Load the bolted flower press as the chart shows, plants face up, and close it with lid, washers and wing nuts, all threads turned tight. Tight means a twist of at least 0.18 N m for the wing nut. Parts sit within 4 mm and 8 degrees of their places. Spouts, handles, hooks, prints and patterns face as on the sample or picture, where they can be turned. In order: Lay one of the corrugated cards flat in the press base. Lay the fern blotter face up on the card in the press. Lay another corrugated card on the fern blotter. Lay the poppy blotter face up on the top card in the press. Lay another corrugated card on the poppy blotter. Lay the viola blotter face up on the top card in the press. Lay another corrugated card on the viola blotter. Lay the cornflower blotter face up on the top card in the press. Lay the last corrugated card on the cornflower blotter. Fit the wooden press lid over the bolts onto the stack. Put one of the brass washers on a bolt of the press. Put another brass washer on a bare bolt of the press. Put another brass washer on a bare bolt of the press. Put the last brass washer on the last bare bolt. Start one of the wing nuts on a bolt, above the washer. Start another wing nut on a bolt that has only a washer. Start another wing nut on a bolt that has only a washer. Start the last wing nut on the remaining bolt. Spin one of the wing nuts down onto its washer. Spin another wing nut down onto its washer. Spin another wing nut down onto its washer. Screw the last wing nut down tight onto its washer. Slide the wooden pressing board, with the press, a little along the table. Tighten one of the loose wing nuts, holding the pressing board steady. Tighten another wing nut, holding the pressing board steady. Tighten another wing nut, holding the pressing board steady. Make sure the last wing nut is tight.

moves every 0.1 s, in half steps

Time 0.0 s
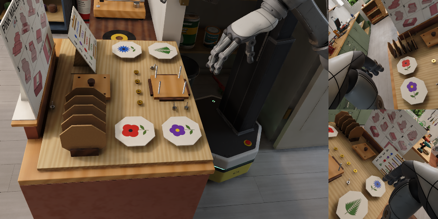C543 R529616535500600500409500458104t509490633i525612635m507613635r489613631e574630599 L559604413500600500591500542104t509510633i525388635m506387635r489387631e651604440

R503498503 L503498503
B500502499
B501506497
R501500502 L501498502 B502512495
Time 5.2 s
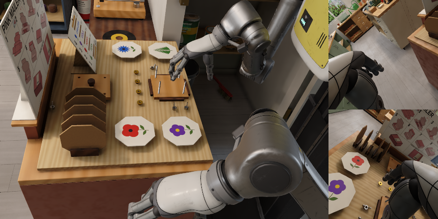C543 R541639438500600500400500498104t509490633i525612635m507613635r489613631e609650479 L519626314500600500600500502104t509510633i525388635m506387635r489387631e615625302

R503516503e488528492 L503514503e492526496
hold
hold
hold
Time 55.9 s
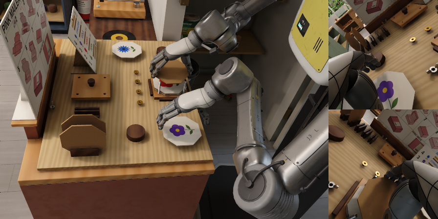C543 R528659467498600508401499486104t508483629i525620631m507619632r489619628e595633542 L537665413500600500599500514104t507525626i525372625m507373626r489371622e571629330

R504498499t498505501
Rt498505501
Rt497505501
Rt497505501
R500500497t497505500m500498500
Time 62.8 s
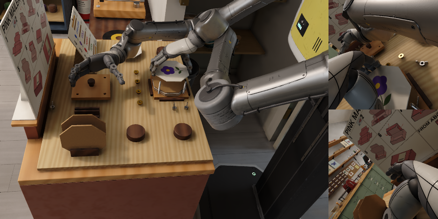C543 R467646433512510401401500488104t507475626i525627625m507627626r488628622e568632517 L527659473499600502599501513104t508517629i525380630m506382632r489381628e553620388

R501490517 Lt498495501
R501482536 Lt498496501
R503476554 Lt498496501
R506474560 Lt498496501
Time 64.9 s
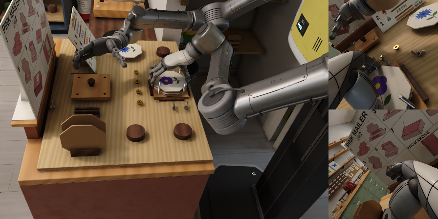C543 R467640448512510401401500488104t507475626i525627625m507627626r488628622e570629526 L527671473499600502599501514104t508517628i525379631m506380631r489381628e556624387

Lt497496501
Lt497496501m500503501r500503501
Lt498497500i500503501m500502500r500502501
L502500499t499499500i500501500m500501500r500501500
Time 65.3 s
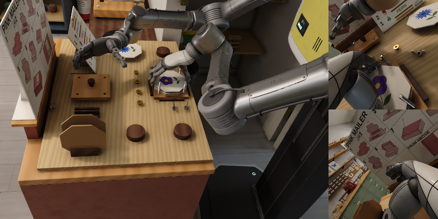C543 R467640448512510401401500488104t507475626i525627625m507627626r488628622e570629526 L527671473499600502599501514104t508517629i525380630m507380631r489381628e556624387

Lt500500499i500499500m500499500r500500499
Lt500501500i500499500m500499500r500499499
Lt500501500i500499500m500499499
Lt500501500i500499499m500499499r500499499
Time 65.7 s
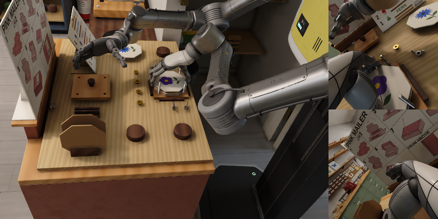C543 R467640448512510401401500488104t507475626i525627625m507627626r488628622e570630526 L527671473499600502599500514104t508519628i525378630m507379630r489379627e556624387

Lt499504499i500497497m500496497r500496498
Lt499507498i500494495m500494496r500492495
Li500495496
Lt500502499
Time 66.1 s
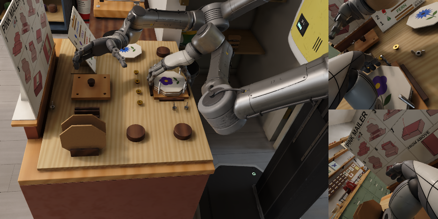C543 R467640448512510401401500488104t507475626i525627625m507627626r488628622e570629526 L527671473499600502599500514104t507525626i525372625m507373626r489372622e556624387

L502494499m500499499
L502474499
R502498493 L504452492t500501500
R499504477 L499442464500502500500
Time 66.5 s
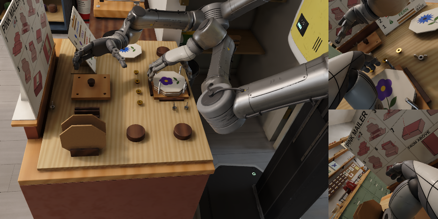C543 R467640448512510401401500488104t507475626i525627625m507627626r488628622e570630526 L528664472499600502599500514104t507526626i525372625m507372626r489371622e555623387

R494512455 L495442434498506501500i500501500e473486439
R490522428 L493454410500514503500e469484409
R487528409 L492468400500522500500e474482387
R486528402 L492478397500530500500e479476372
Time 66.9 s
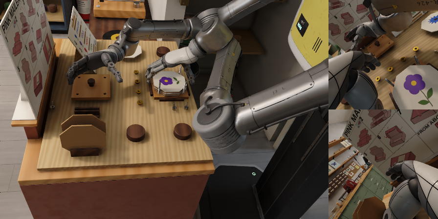C543 R464646432512510401401500488104t507475626i525627625m507627626r488628622e566631517 L526656453499600502600501501104t507526626i525373625m507372626r489371622e550620368

R486528405 L494484396498538501500e486466361
R487528407 L494488396498540501500e495456356
R487528407 L494488396498542501500e507446351
R491528411 L494490396500544500500e519438351
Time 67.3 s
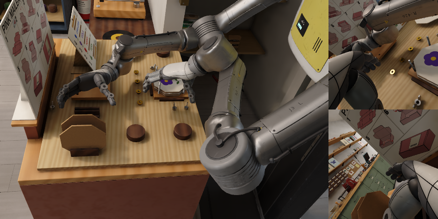C543 R462652414512510401401499488104t507475626i525627625m507627626r488628622e561632500 L525653433497600502597503474104t507526626i525373625m507372626r489371622e550611337

R497526422 L494492396500544500500e529430354
R502518446 L492494397501544502500e540422363
R504512468 L492494400501544502500e546412374
R504504486 L495492406500542500500
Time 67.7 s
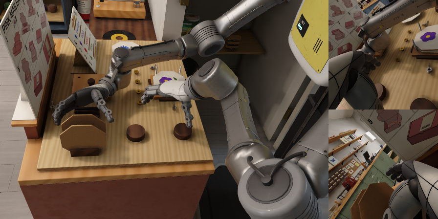C543 R462657400512510401401500488104t507475626i525627625m507627626r488628622e558631488 L524652408497600503580504440104t507526626i525373625m507372626r489371622e559595308

L495492416500536500500
L497494440500526500500
L496496464500516500500
L497498484500508500500
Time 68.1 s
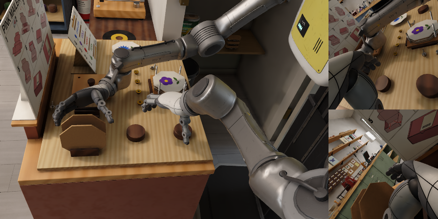C543 R461657400512510401401500488104t507475626i525627625m507627626r488628622e558631488 L523651396497600504568505427104t507526626i525373625m507372626r489371622e567581294

hold
R503498503
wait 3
R503496503
R504494505 L503500503
hold
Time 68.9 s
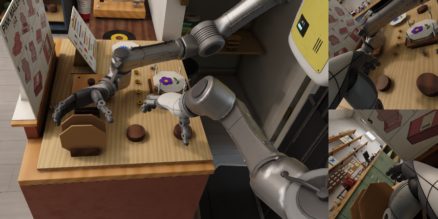C543 R461657400512510401401500488104t507475626i525627625m507627626r488628622e558631488 L523651396497600504568505427104t507526626i525373625m507372626r489371622e567581294

hold
hold
hold
Re503502482
Re507506471
